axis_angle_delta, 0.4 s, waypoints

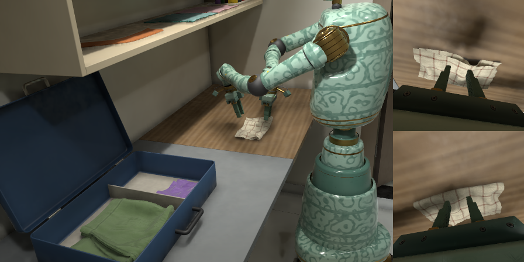R 343 41 76, 13 0 -99, 2 100 0, 36. L 477 37 78, -29 0 -96, -1 -100 0, 36. Base. Camera -53 1706 748, 39 -83 -39, -92 -38 -9

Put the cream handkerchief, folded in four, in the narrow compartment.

right position: 0.2 -0.5 -6.2; rotation: 0.03 1.00 0.00 6.6
left position: -1.2 -0.8 -5.8; rotation: 0.00 1.00 0.00 6.9
base: 0.0 0.0 0.0
